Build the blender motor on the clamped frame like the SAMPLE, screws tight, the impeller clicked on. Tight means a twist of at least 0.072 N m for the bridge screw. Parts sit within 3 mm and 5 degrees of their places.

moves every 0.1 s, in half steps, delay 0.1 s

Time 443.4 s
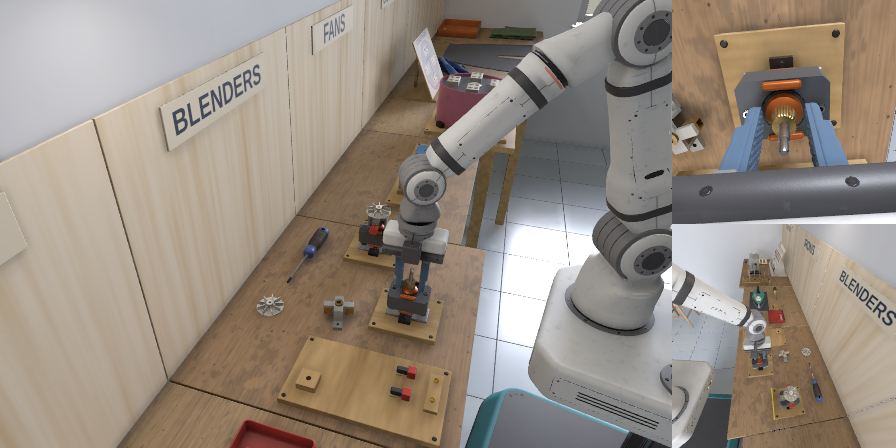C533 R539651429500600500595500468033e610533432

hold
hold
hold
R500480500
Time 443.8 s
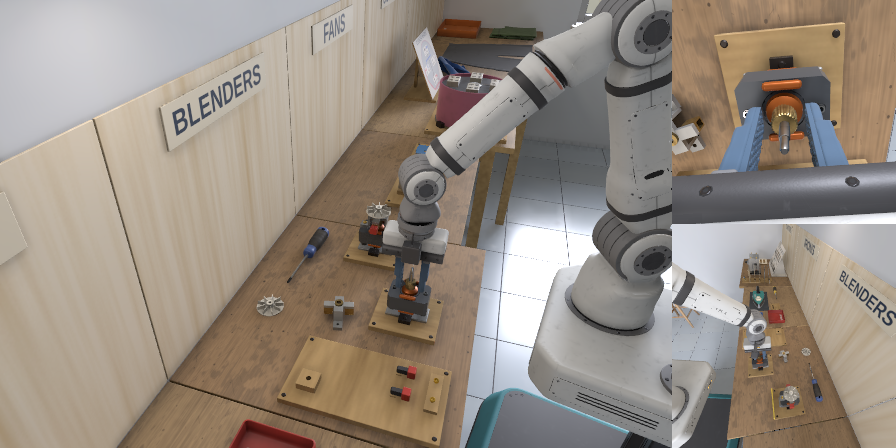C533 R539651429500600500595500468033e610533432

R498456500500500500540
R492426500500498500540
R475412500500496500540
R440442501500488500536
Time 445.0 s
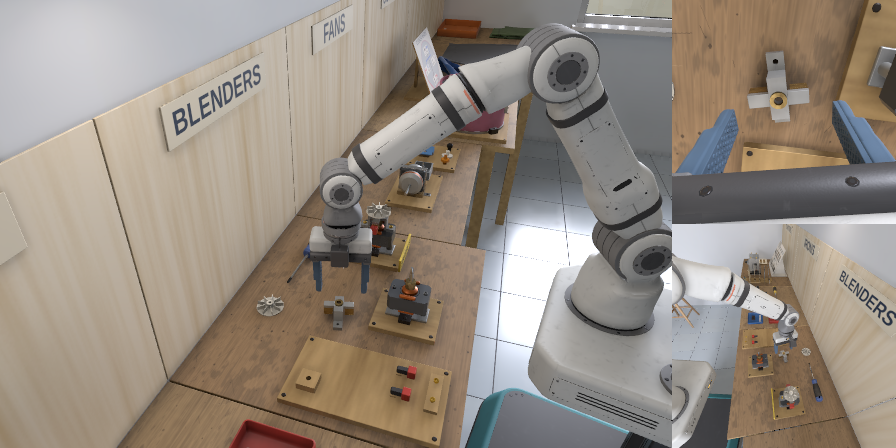C533 R505655429501600500600499492076e583547432

R502510500
hold
hold
R500512500
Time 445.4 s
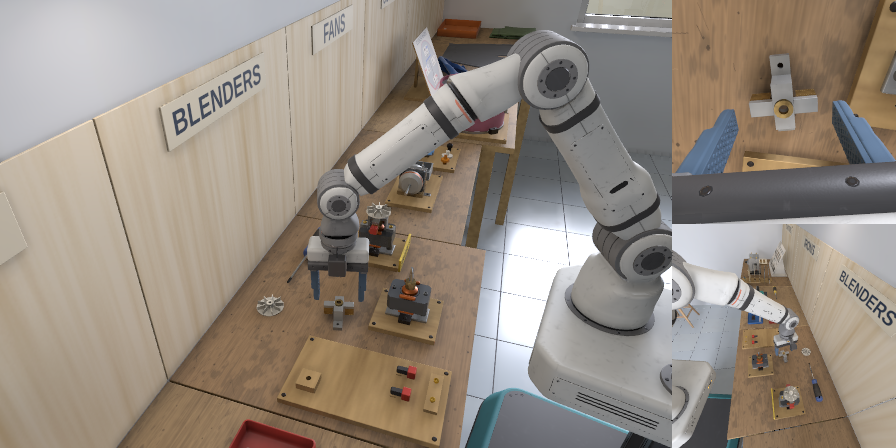C533 R505658429501600500600499493076e581548432

R500526500
R500536500
R500536500
R500528500
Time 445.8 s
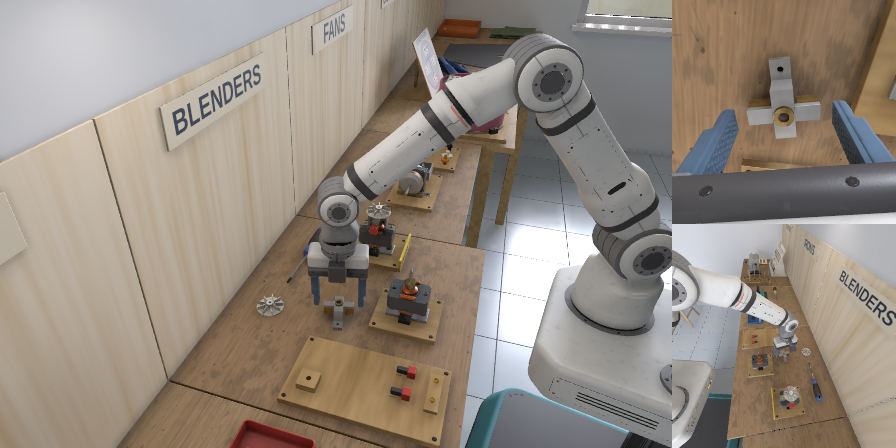C533 R505663429501600500600499492076e579550431

R500516500
R500508500
hold
hold
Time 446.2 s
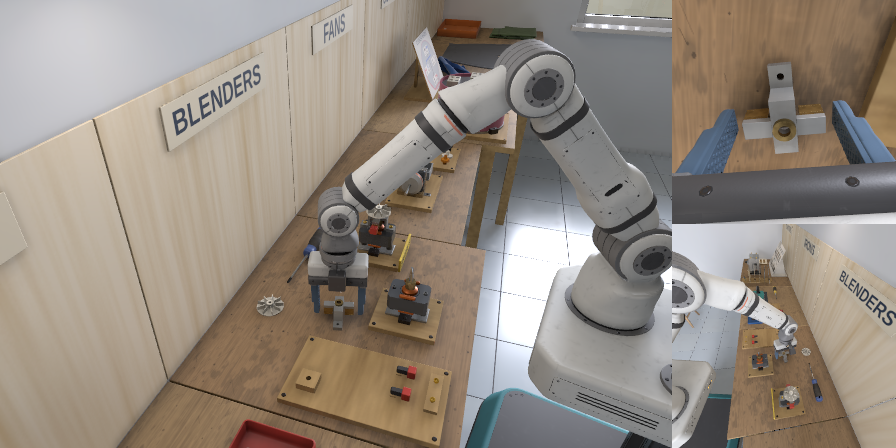C533 R505667429501600500600499492076e577552431

R502498500500500502460
R502498500500500502460
R500500500500500500460
R498500500500500500460
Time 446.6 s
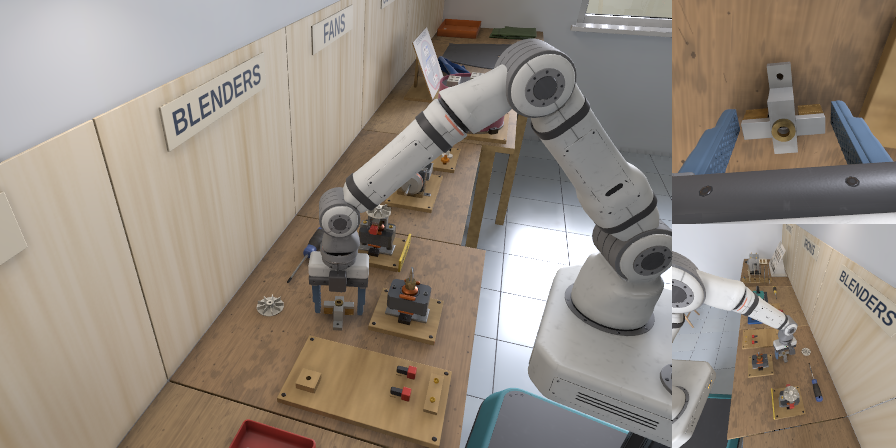C533 R505667429500600500600500492069e578551431

R500500500500500500460
R502500500500500500490
R500500500500500500490
R500500500500500500490
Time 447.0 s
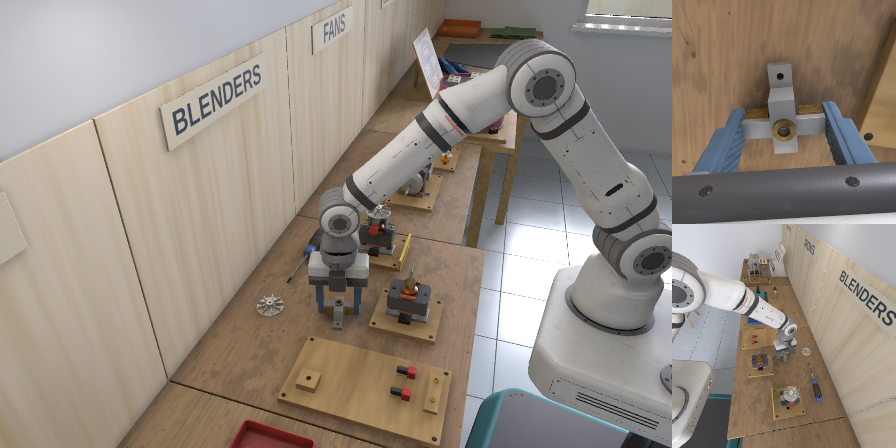C533 R505667429500600500600500492059e577552431

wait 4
R500482500
R500460500500498500500
R506424500500492500500
R517398502500482500500
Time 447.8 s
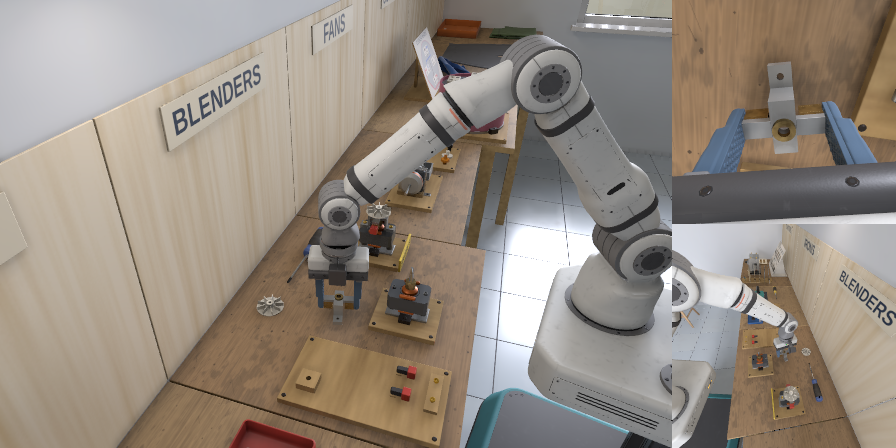C533 R505662429500600500600500494059e579550431

R540390504500458500500
R563402505500434498500
R578422505500420498500
R580440507500416498500
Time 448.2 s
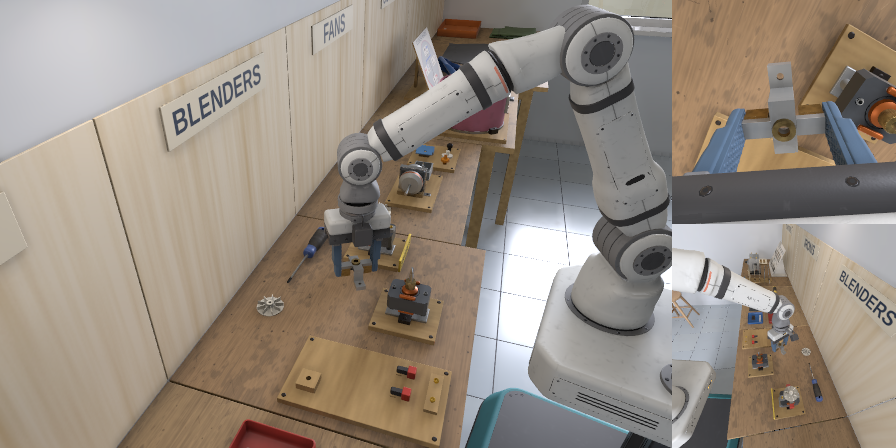C533 R515640430500600500595500530059e595540432

R582456506500414498500
R582466506500414498500
R576478506500418498500
R566490506500430498500
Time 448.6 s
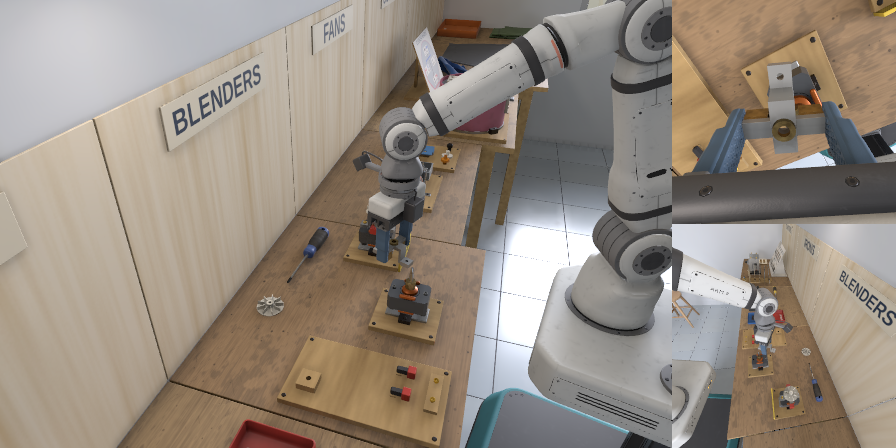C533 R532631431500600500559500581059e613532433

R544510503500454500500
R523522500500476500500
R506518500
hold
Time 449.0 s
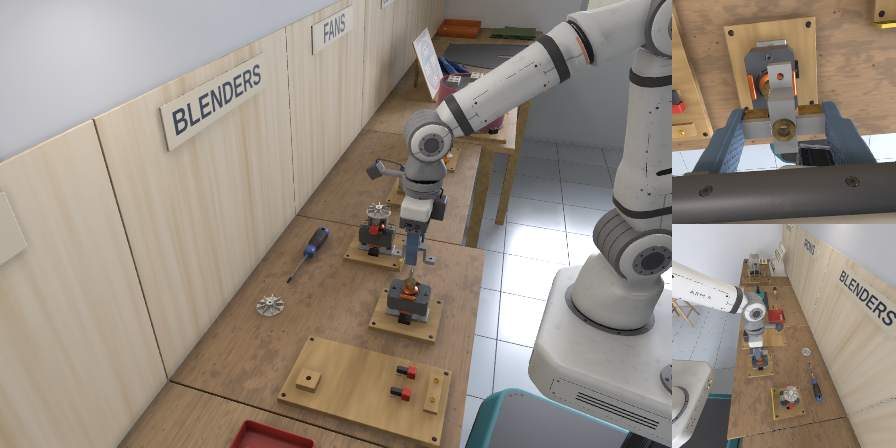C533 R540634432500600500532500595059e622530433

hold
hold
R498506490
R496516483
R496528483
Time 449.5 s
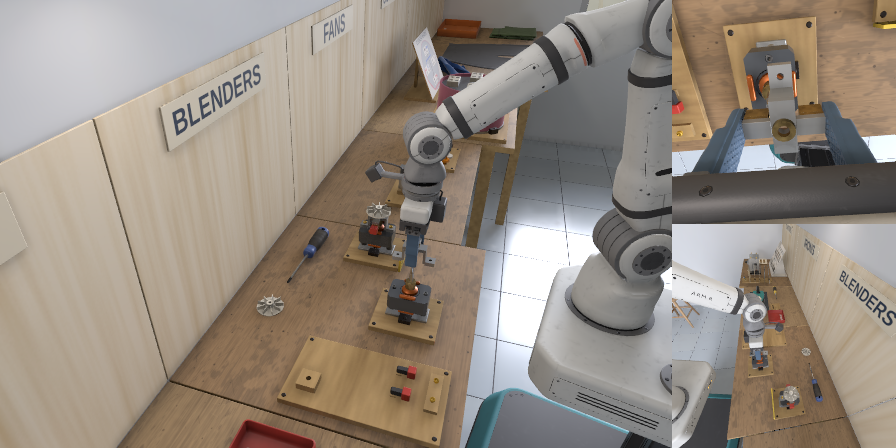C533 R540634431500600500533500595059e621530433

R497534488
R499536494
R500534498
R500526500
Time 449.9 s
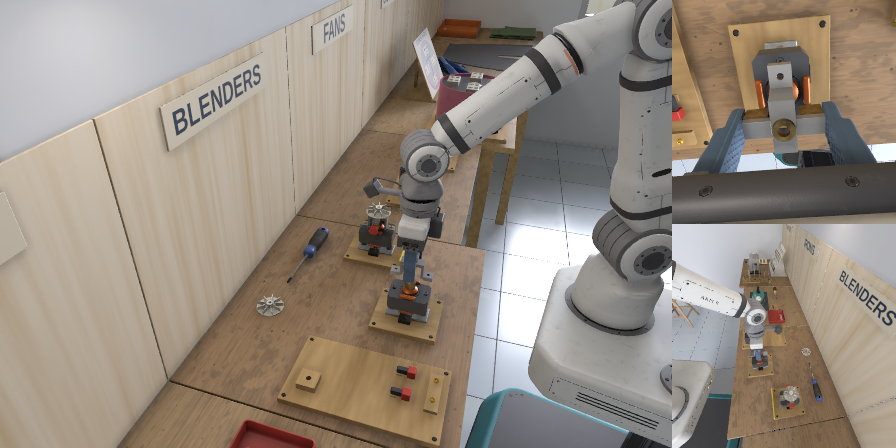C533 R539641429500600500533500595059e616531432

R500518500
R500514500
R500512500
hold
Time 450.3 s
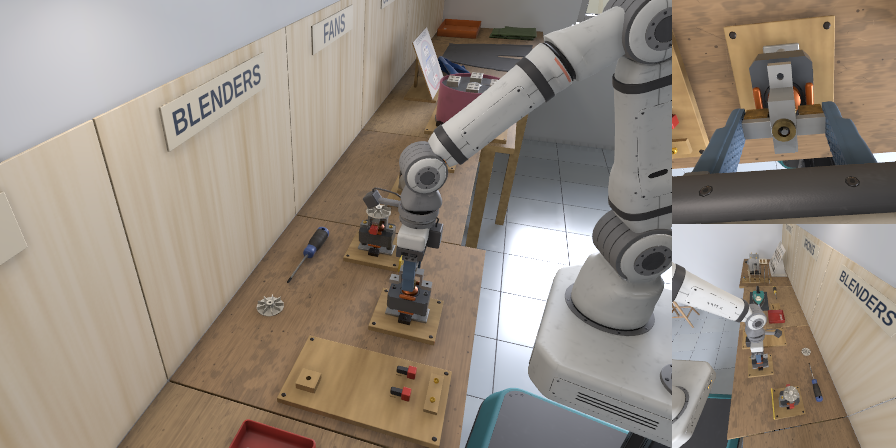C533 R539646428500600500533500594059e613532432

hold
R502500500
hold
R500500500
R499504502
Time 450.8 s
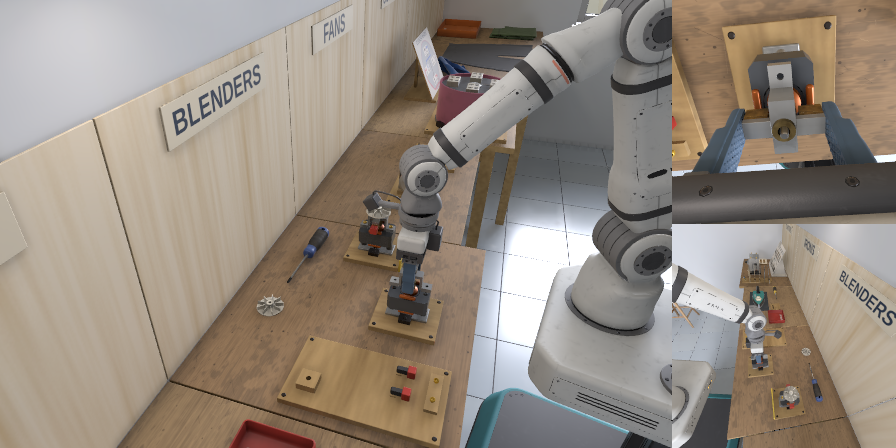C533 R539647428500600500533500594059e613532432

R499508502
R500510500
R500508500
R500508500
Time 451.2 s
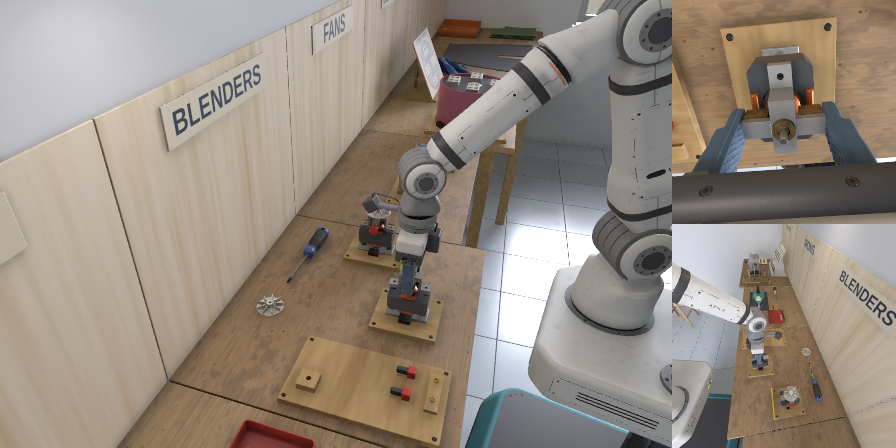C533 R539648429500600500533500594059e612532432

R500508500
hold
R500502500
hold
